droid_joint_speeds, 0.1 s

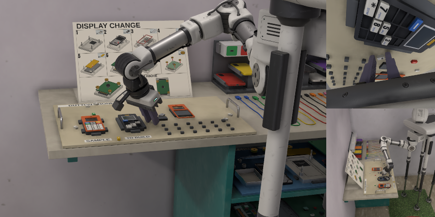R joints 36 106 -107 116 -93 96 -19, 668 31 26, 6 -49 -87, 99 13 0, 21. Torso joints 645. Base. Camera -525 1120 633, 68 -65 -33, -68 -73 3

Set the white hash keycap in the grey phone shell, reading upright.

[0.20, -0.03, 0.15, 0.04, 0.06, -0.16, -0.14, 0.81, 0.000, 0.000, 0.000, 0.00]
